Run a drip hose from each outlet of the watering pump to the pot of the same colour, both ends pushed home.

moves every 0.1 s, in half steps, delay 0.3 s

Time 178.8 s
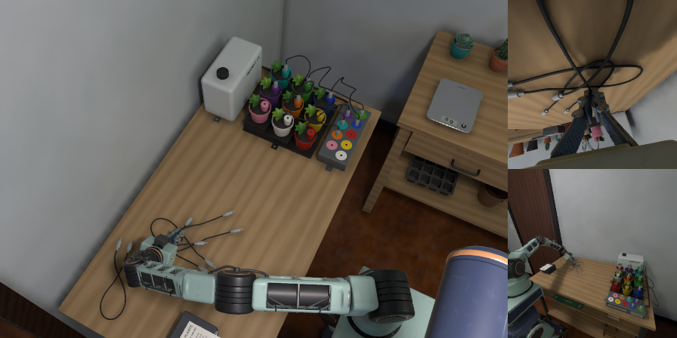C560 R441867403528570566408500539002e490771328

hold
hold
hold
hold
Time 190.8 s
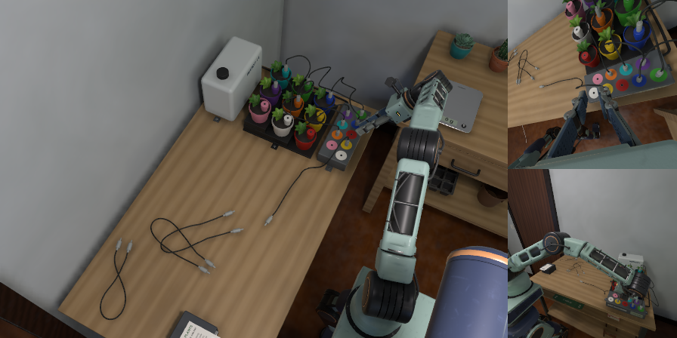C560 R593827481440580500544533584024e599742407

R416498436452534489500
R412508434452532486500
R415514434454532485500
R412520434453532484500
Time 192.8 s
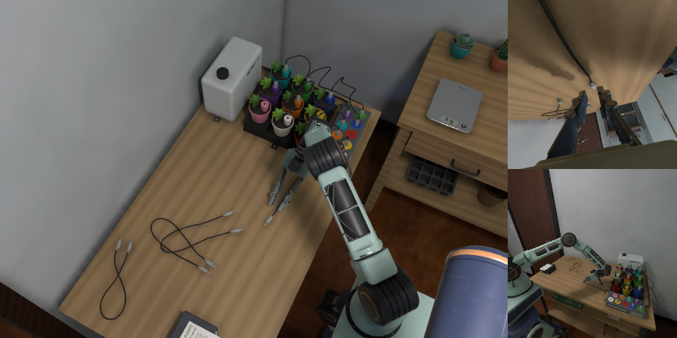C560 R522862428455565439581500441024e545757407

hold
R494508492
R488516482498500501500
R483520478
R484522477498500501500
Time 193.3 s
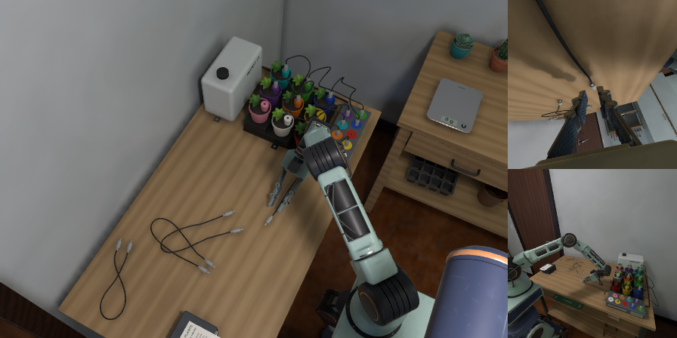C560 R522863428455565438581500441024e545757407

R487520480
R488518482e485508496
R490514485
R492510488
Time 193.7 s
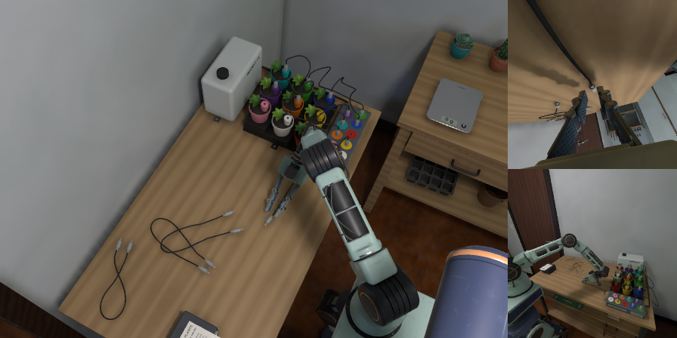C560 R519867424455564438581500441024e543758407

R495506496
hold
R500502500500500500476
hold
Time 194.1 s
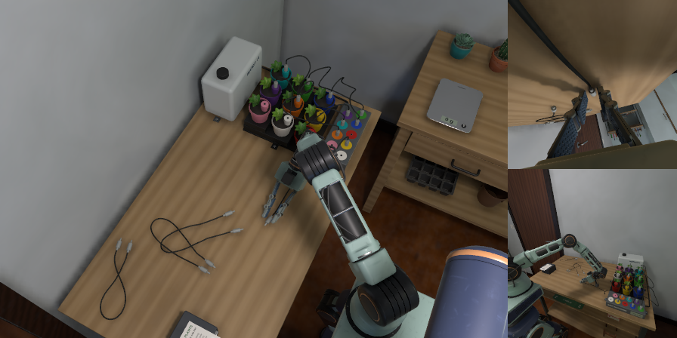C560 R517870420454564438580500441024e541760406

hold
hold
hold
hold
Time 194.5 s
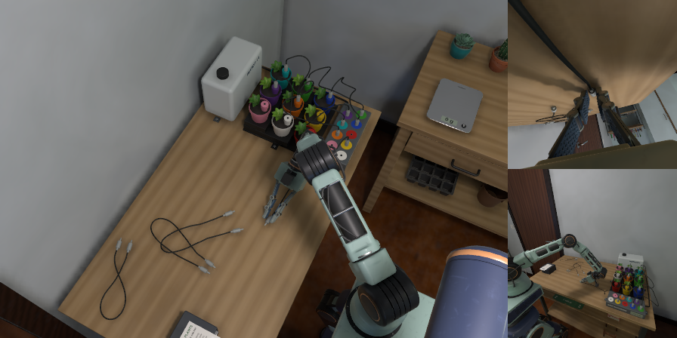C560 R516870420454564438580500441013e541760406

hold
R500500500
hold
hold
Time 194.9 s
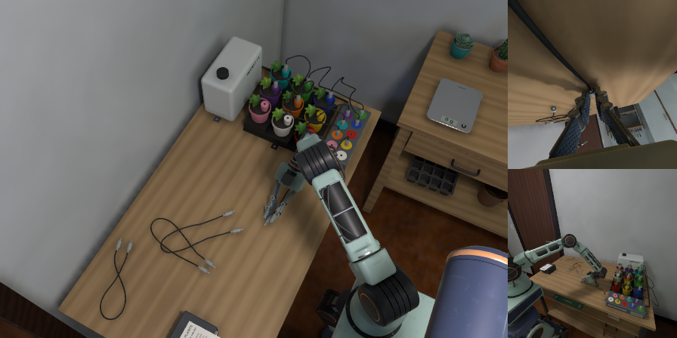C560 R516870420454564438580500441012e541760406

R502472503504500499500
R506438508512498497500
R518404519522498493500
R533384531528496491500
R542378537529494490500e508392437
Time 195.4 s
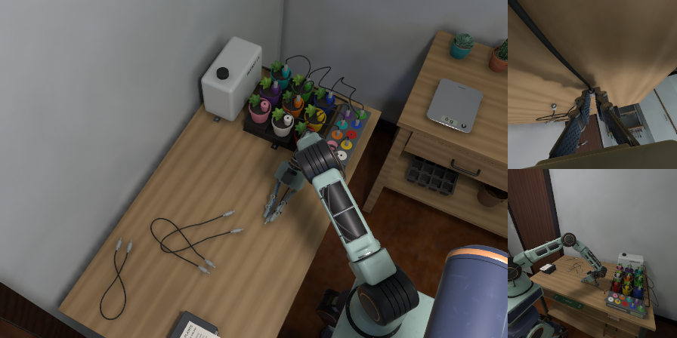C560 R517866421454565439580501441012e541757405

R545376542529494490500e512402432
R543382543529496490500e516414434
R545382545531496489500
R546382544531494489500
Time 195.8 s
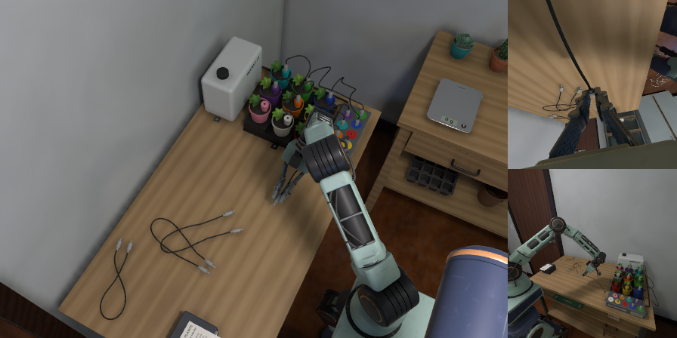C560 R524842427461580454582508444012e542734393

R545384542531494489500
R546384544531494489500
R546384544530494487500
R547388548532494486500
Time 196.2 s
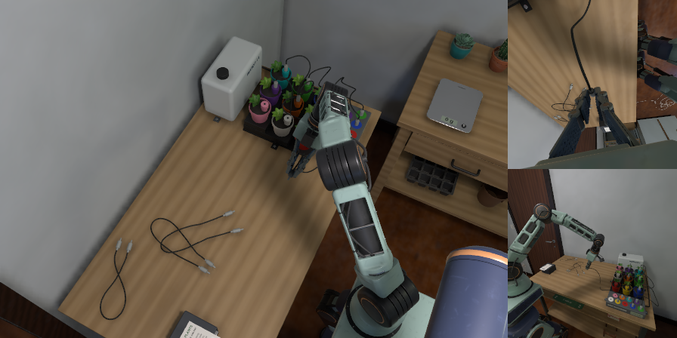C560 R534816437469591473585514449012e546716379

R547398555533492485500
R551414572537492483500
R552440588538492482500
R546478601538492482500
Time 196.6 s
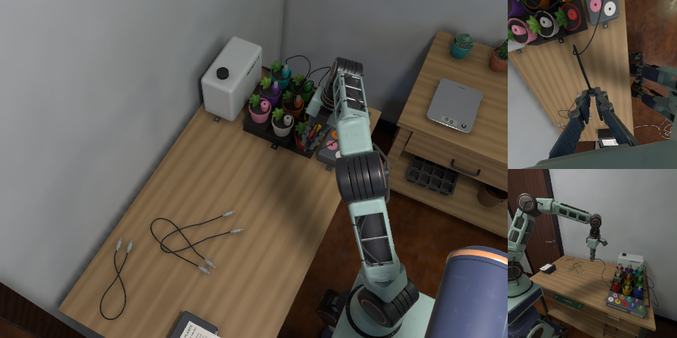C560 R543795445478597491588516455012e553705366

R542510609538494482500e480516521
R536542611537494483500
R528564606534494482500
R523584595532496483500
